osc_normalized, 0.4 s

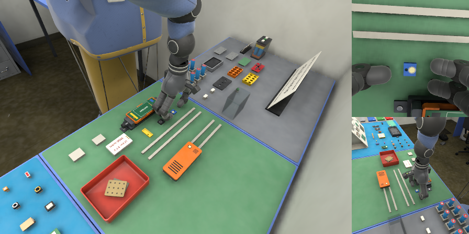R 554 -77 813, 1 -2 -100, 15 -99 2, 48, tips 0 -36 159, 15 34 160, -15 34 160. Camera 908 -416 1325, -47 47 -75, 64 76 8

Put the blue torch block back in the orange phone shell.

[0.007, 0.008, -0.036, 0.000, 0.000, 0.000, 0.67, 0.000, 0.069, 0.002, 0.000, -0.066, 0.000, 0.000, -0.067, 0.000]
